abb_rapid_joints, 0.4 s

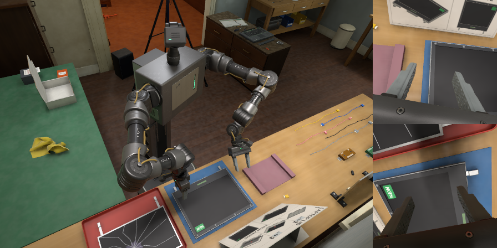R joints 97 50 -119 135 -71 -21 105, 383 -331 131, 13 -5 -99, -91 39 -14, 70. L joints 91 9 -115 107 -42 -44 -35, 558 -29 163, 59 -36 -72, -51 -86 1, 60. Torso joints 801. Base. Camera 711 -778 1210, -40 56 -73, 78 62 4
T_ROB_R: MoveAbsJ [96.9,50.3,-119.5,135.2,-71.1,-21.3,105.1], vmax, fine, tool0;
T_ROB_R: g_MoveTo 70.3;
T_ROB_L: MoveAbsJ [91.5,8.9,-115.0,106.8,-41.6,-44.2,-35.3], vmax, fine, tool0;
T_ROB_L: g_MoveTo 59.7;
Set_torso [801.3];
Set_base [0.0,0.0,0.0];

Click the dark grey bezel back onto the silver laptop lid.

T_ROB_R: MoveAbsJ [97.0,50.0,-119.5,135.3,-71.4,-21.1,105.5], vmax, fine, tool0;
T_ROB_L: MoveAbsJ [91.6,8.7,-114.9,106.8,-42.0,-44.0,-34.9], vmax, fine, tool0;
